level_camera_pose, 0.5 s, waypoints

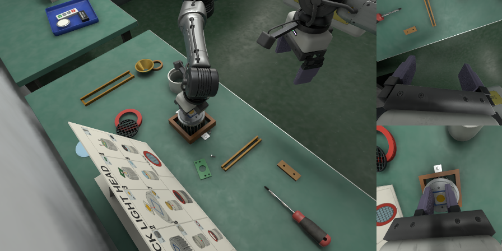R -44 630 511, -25 92 31, 77 0 64, 26. L 215 422 459, -5 100 3, -20 -4 98, 94. Base. Camera 1537, -6 82 57, 100 7 0
R489658378475592531577500564026 L554605365495600503480496598094 B500500500

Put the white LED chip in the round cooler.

R489658378475592531577500564041
